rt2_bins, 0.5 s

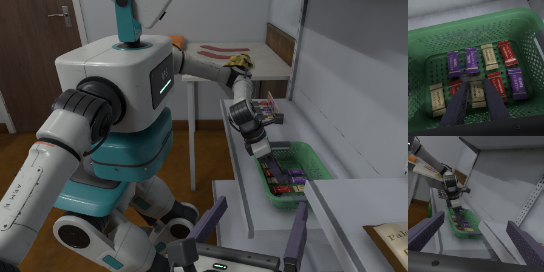R 399 -338 250, 30 95 -7, 92 -27 27, 128. L 489 54 32, 51 7 -86, 14 -99 0, 32. Base. Camera 364 -694 589, -14 86 -50, 99 16 -1

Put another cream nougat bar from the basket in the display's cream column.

0 128 128 128 128 128 128 0 128 128 122 128 128 128 209 128 128 128
